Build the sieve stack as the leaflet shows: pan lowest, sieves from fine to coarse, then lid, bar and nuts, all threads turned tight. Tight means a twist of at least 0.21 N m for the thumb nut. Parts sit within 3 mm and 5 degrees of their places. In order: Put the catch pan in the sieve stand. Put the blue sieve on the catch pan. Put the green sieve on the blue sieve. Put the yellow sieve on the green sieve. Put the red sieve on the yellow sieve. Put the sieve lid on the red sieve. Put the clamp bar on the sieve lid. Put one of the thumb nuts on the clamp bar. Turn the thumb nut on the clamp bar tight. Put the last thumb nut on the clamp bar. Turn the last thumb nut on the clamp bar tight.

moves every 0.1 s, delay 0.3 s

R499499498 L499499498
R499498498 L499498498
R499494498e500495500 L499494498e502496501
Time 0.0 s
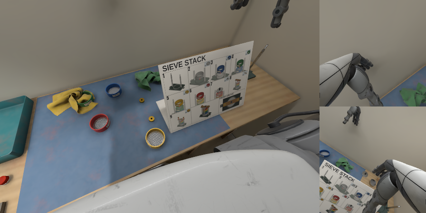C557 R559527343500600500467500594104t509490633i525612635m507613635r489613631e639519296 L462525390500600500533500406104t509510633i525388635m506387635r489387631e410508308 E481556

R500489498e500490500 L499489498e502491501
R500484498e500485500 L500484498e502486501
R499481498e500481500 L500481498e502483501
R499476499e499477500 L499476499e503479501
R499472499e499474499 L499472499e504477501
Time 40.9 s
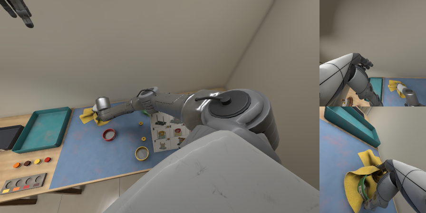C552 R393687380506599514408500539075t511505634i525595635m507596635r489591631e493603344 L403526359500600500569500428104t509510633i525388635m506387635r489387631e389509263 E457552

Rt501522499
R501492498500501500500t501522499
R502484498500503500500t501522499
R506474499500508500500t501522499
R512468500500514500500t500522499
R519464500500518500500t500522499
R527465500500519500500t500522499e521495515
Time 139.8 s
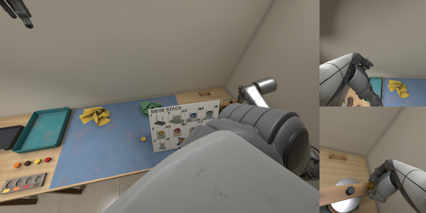C552 R636648387501600498528502596022t515530634i525569635m507569636r488568631e624599275 L401526360500600500569500427104t509510633i525388635m506387635r489387631e387509263 E457552

R500497500501537500500t501515496i499492498
R500497500500549500500t501515495
R500498500501555500500t501515496r500499500
R500498500501556499500t500515496m500494499
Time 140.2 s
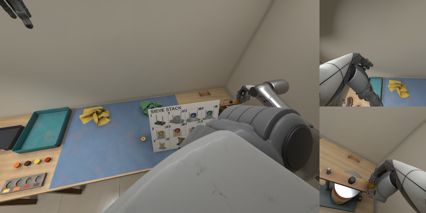C552 R636648387500600499516501599020t516533634i525569635m506570635r489566631e624599274 L401526360500600500569500428104t509510633i525388635m506387635r489387631e387509263 E457552

R500497500500556499500t500515496i499492498
R501497499499555499500t500514496i499493498m500495498
R500498499499551499500t500506498i500497499m500498499
R500498499499544499500t500500499i500501500m500501500e474509548
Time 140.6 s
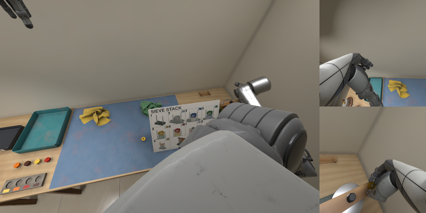C552 R637648387499600500579500561020t516533634i525569635m506569635r489565631e610616286 L401527360500600500569500427104t509510633i525388635m506387635r489387631e387509263 E457552

R500497498499519499500t500499500m500501500r500501500
R500497498499488499500i500501500m500501500r500502500
R501498497500464499500i500501500m500501499r500502500
R501498497500452500500t500499500i500502500m500502500r500503500e531483455
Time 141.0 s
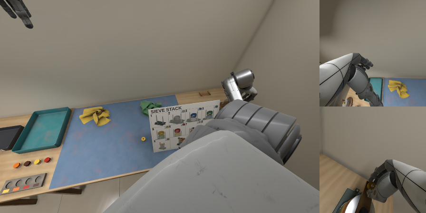C552 R637648387499600501600501505022t516532634i525569635m506570635r489565631e601621299 L402527359500600500569500428104t509510633i525388635m506387635r489387631e387509263 E457552

R500498497500447501500t500498500m500502500
R500499499501445501500t500500501m501500500r500501500
R500499500501445501500t500501500i500496500m501496500
R500498499501445501500t500501500m500495500
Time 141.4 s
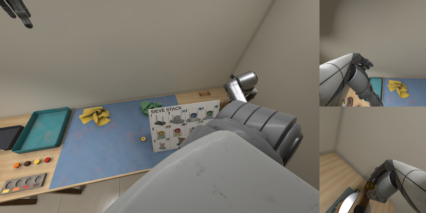C552 R637648387501600499587500549026t515530634i525571635m506572635r488568631e611615285 L402526359500600500569500428104t509510633i525388635m506387635r489387631e387509263 E457552

R500497498502450502500t500503499i500501500m500501500r500499500
R500497498502457502500t501508498i499500499m500501499
R501497499502482502500t501515497i499496499m500498499r500499500
R501497499501513501500t502519495i499492498m500496499
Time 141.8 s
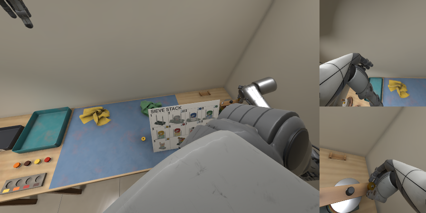C552 R637648387501600498528502596023t515530634i525569635m506570635r488568631e625598274 L401526360500600500569500428104t509510633i525388635m506387635r489387631e387509263 E457552

R500498500501537501500t501517495
R500498501501549500500t501517495i499491498m500495499r500498500
R500498501501554500500t501516495
R500498500500556499500t501516495r500499500
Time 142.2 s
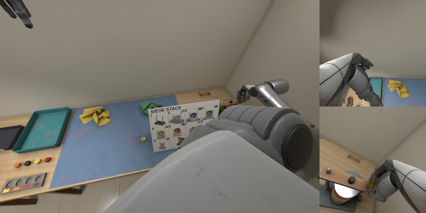C552 R637648387500600499517501599020t516533634i525570635m507571635r488567631e624598274 L401526360500600500569500428104t509510633i525388635m506387635r489387631e387509264 E457552

R500498500500556499500t501515496i499493498
R500498500499556499500t501513497i499494498m500497499
R500498499499551499500t500506498i499497499m500499499e469517553
R500498499499544499500t500501500i500501500m500501500
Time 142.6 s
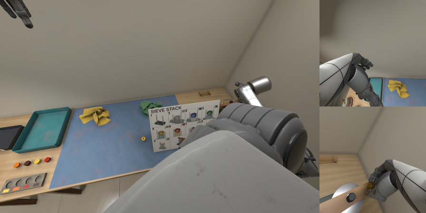C552 R637648387499600500579501561020t516533634i525569635m507570635r489565631e611615285 L401526360500600500569500428104t509510633i525388635m506387635r489387631e388509263 E457552

R500498499499530499500t500500499r500501500
Rt500500499i500501500m500501500
R500498498499504499500t500500499i500501500m500501500r500502500
Rt500499500i500502500m500502500r500503500
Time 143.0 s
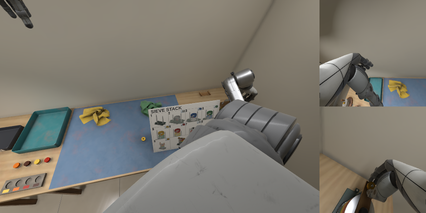C552 R637648387499600501600501499023t515531635i525570635m507571635r489566631e600621302 L402526359500600500569500427104t509510633i525388635m506387635r489387631e387509263 E457552

R500499498500500500500t500497500i500503500m500503500r500504500
R500499499500496500500m500502500
R499499499500491500500r500503500
R499499498500479500500r500504500
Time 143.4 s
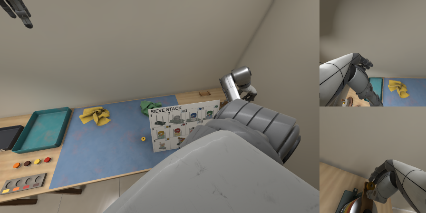C552 R637647387500600500600500492026t515530634i525572635m507573635r488568631e599621304 L402526359500600500569500428104t509510633i525388635m506387635r489387631e387509263 E457552

R500499498501464500500e524490463
R501499497501454501500
R501498497501451501500
R500498498501451501500
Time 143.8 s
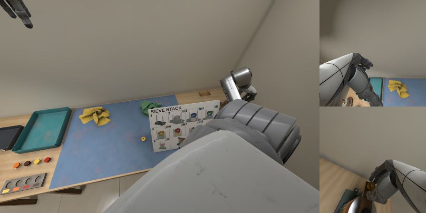C552 R637648387500600499599500513030t515528634i525574635m507574635r488573631e605619295 L402527359500600500569500427104t509510633i525388635m506387635r489387631e387509262 E457552

R500498499501451501500i499499500m500499500r500499500
R500498499501451501500t500503501i499496500m500496500r500495500e533460472
R500497499502452501500t501504501i500495500m500495500r500495500
R501497498502456501500t501504500i500495500m500495500r500496500
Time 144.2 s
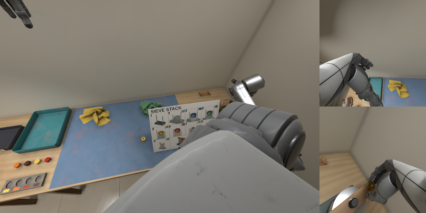C552 R636648387500600498568501573030t515528634i525574635m507574635r488574631e617609279 L401526359500600500569500428104t509510633i525388635m506387635r489387631e387509263 E457552

R501497498502462502500i500499499m500499499r500496500
R501497498501485501500t501508498i499497499m500498499
R501497499501514501500t501514496i499494498m500497498
R499498499501537501500t501516495i499492498m500496499r500499500
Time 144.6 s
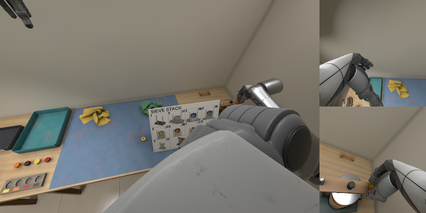C552 R636648387501600499511501599023t515530635i525569636m507570636r488569632e629591274 L401526360500600500569500427104t509510633i525388635m506387635r489387631e387509263 E457552

R500498500501549500500t501517495i499491497m500495498r500499500
R500498500500554499500t501515495r500498500
R500498500500555499500t501515495m499494498
R500498500500555499500t501515496
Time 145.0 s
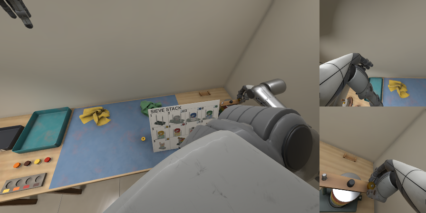C552 R636648387499600500533501594021t516533634i525569635m507570635r488566632e622602275 L401526360500600500569500428104t509510633i525388635m507387635r489387631e387509263 E457552

R500498499500555499500t501514496i499492498m500495499
R500497499499551499500t500506498i500496499m500498499
R500497499499544499500t500500499i500501500m501500500
R500498498499519499500t500499500m500501500r500501500
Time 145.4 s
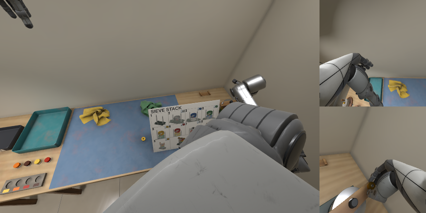C552 R637648387499600501589500545020t516532634i525568635m506569635r488564631e608617290 L401526360500600500569500427104t509510633i525388635m506387635r489387631e387509263 E457552

R500498498499488499500m500501500r500502500e510494491
R500498497499463500500t500499500i500501500m500501500r500502500
R501498497500451500500t500499500i500502500m500502500r500503500
R500498497500447501500t500499500e533474454
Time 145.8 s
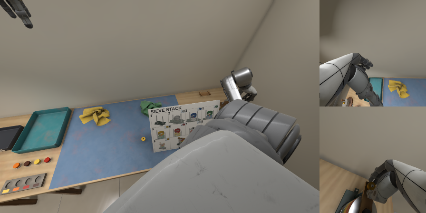C552 R637648386500600501600500503024t515530634i525570635m507571635r488565631e603620297 L402527359500600500569500427104t509510633i525388635m506387635r489387631e387509262 E457552

R500498499501445501500m500499500
R500498500501445501500t500503501i500496501m500495500
R500498499501445501500t501504501m500495500
R500497498502450501500t500501500i499500500m500499500r500499500
